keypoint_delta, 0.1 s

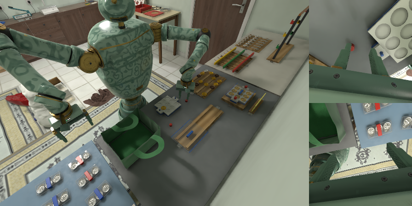R -367 525 343, 0 100 0, -73 0 -68, 110. L 160 689 690, -1 100 -1, -97 -1 26, 40. Base. Camera 741, -4 73 68, 100 6 0

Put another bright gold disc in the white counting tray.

R500500500500500500500500500 L554500521499501495502501508 B500500500
